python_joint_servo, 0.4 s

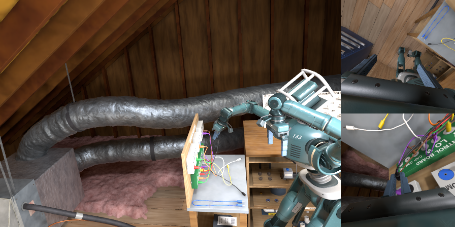R joints 120 79 -107 120 73 -96 -94, 421 -425 227, 30 -34 -89, 76 65 1, 13. L joints 160 48 -119 99 -42 110 -132, 331 250 448, 0 0 -100, 0 -100 0, 110. Torso joints 380. Base. Camera 886 1316 1038, -10 -94 -32, -98 14 -11
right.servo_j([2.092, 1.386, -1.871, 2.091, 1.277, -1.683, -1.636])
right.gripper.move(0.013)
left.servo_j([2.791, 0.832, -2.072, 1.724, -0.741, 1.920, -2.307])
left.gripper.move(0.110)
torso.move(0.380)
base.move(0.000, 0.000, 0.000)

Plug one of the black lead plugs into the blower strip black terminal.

right.servo_j([2.086, 1.503, -1.844, 2.058, 1.220, -1.509, -2.041])
right.gripper.move(0.000)
